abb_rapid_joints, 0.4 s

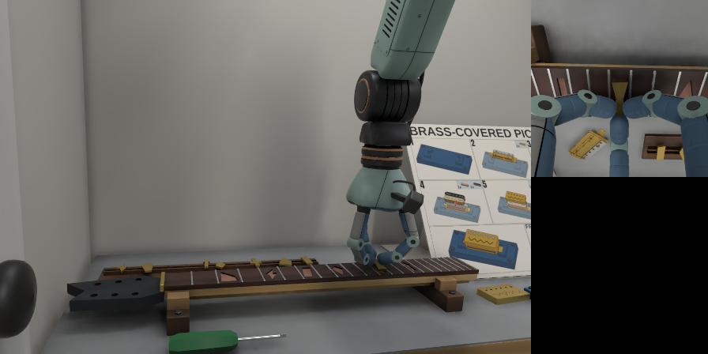R joints 41 18 125 8 32 -64, 282 -257 935, 0 0 -100, 96 28 0, 7, tips 0 -12 133, 10 7 134, -9 5 132. Torso joints 288. Base. Camera 105 328 1157, 54 -83 -16, -83 -55 3
MoveAbsJ [40.9,18.5,124.9,8.3,31.5,-63.8], vmax, fine, tool0;
g_MoveTo 7.3;
Set_thumb [0.0,-12.0,133.3];
Set_index [10.1,6.7,133.6];
Set_middle [-9.5,5.3,132.4];
Set_torso [287.9];
Set_base [0.0,0.0,0.0];

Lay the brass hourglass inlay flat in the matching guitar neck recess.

MoveAbsJ [40.8,18.7,124.9,8.2,31.2,-63.8], vmax, fine, tool0;
g_MoveTo 5.4;
Set_thumb [0.0,-10.1,132.2];
Set_index [9.1,6.2,133.1];
Set_middle [-9.1,4.9,132.0];
